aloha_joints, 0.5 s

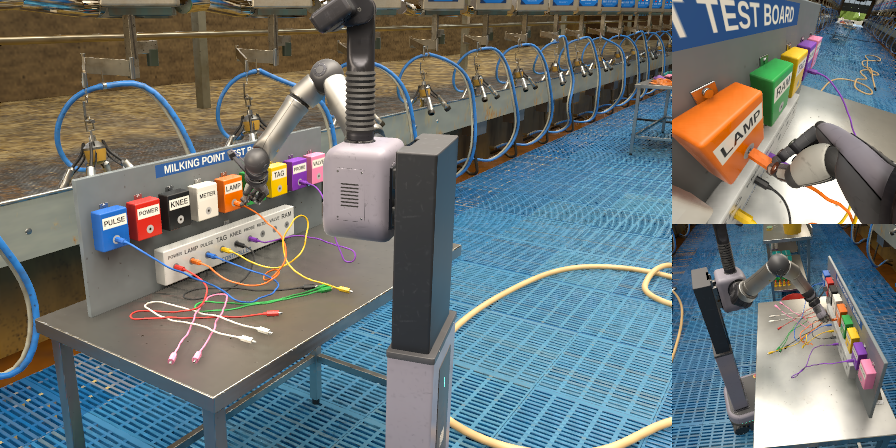R joints 144 28 10 119 76 56 15, 499 -288 1006, 62 1 -79, -25 -94 -21, 0, tips 13 31 105, 14 43 106, 6 37 58, -8 34 52. Torso joints 821. Base. Camera -414 1398 1530, 33 -90 -30, -94 -35 0
[2.513, 0.497, 0.171, 2.077, 1.319, 0.978, 0.265, 0.00, 0.013, 0.031, 0.105, 0.014, 0.043, 0.106, 0.006, 0.037, 0.058, -0.008, 0.034, 0.052, 0.821, 0.000, 0.000, 0.000]

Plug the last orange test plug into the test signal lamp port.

[2.506, 0.495, 0.173, 2.075, 1.315, 0.977, 0.270, 0.15, 0.013, 0.023, 0.105, 0.012, 0.058, 0.104, 0.006, 0.036, 0.062, -0.008, 0.034, 0.056, 0.821, 0.000, 0.000, 0.000]
